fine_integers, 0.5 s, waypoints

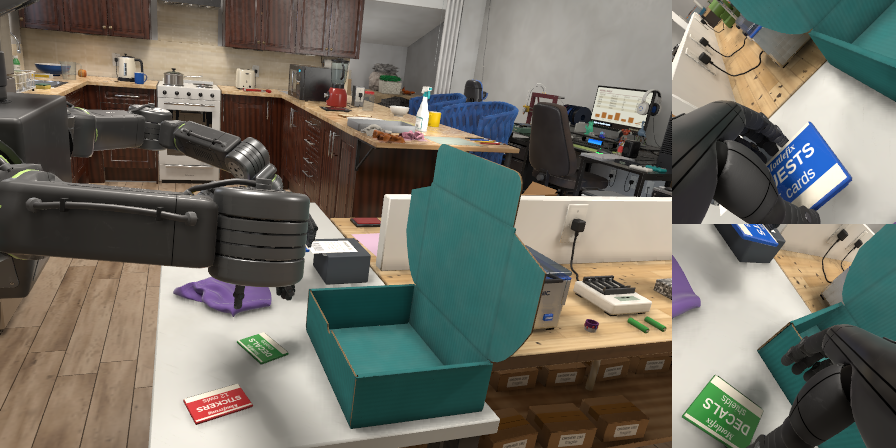R 431 38 891, 2 0 -100, 93 38 2, 75, tips 12 -4 105, 18 83 105, 3 83 105, -11 83 102, -22 80 90. L 529 238 914, 2 0 -100, -100 7 -2, 59, tips 12 -4 104, 17 -75 105, 3 -76 105, -11 -73 102, -23 -72 92. Base. Camera 290 -763 1302, 30 90 -31, 95 -29 9
43130,3753,89065,17433,25974,182,7462,1229,-427,10451,1795,8279,10546,323,8312,10546,-1088,8292,10240,-2249,8011,8964,52919,23785,91424,-21329,22854,-209,5908,1227,-383,10447,1723,-7539,10521,329,-7562,10531,-1069,-7348,10234,-2292,-7179,9164,0,0,0

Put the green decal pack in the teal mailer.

43683,4409,85311,17116,26240,235,7251,1250,-257,10454,1795,8156,10548,322,8206,10546,-1088,8192,10240,-2337,8260,8798,63942,5903,91038,-21433,22784,-145,4449,1290,-1338,10452,1716,-7044,10540,329,-7289,10520,-1066,-7265,10237,-2296,-7218,9177,-2,7,-1
